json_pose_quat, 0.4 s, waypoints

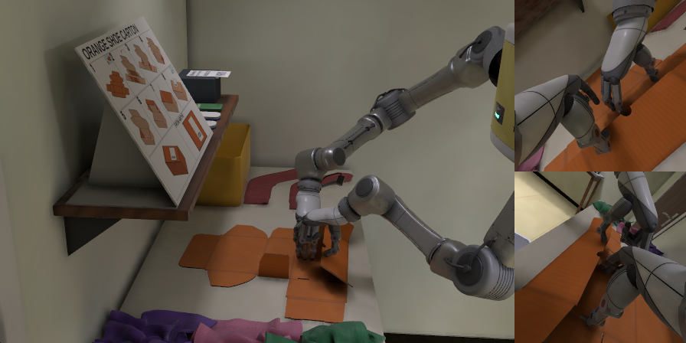R 531 -179 17, 3 2 -100, 13 99 2, 98, tips 9 -6 133, 25 109 135, 4 108 135, -11 109 131. L 533 -84 56, 18 -5 -98, -93 32 -19, 38, tips 13 -13 125, 16 -89 129, 7 -47 80, -10 -44 71. Base. Camera 673 1338 803, 0 -94 -35, -100 -1 1
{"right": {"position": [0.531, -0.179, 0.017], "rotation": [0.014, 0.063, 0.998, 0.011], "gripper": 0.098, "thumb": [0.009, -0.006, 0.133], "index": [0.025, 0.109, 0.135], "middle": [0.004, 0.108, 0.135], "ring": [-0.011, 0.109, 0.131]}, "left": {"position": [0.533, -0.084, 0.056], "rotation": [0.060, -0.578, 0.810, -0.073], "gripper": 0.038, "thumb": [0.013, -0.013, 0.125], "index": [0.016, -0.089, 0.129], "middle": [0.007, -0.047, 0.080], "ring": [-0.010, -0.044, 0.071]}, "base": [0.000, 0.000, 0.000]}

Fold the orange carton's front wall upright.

{"right": {"position": [0.535, -0.180, 0.014], "rotation": [0.012, 0.064, 0.998, 0.015], "gripper": 0.094, "thumb": [0.009, -0.005, 0.134], "middle": [0.008, 0.101, 0.138], "ring": [-0.011, 0.110, 0.131]}, "left": {"position": [0.536, -0.084, 0.051], "rotation": [0.059, -0.578, 0.811, -0.067], "gripper": 0.033, "thumb": [0.013, -0.018, 0.128], "index": [0.016, -0.088, 0.128], "ring": [-0.010, -0.043, 0.071]}}
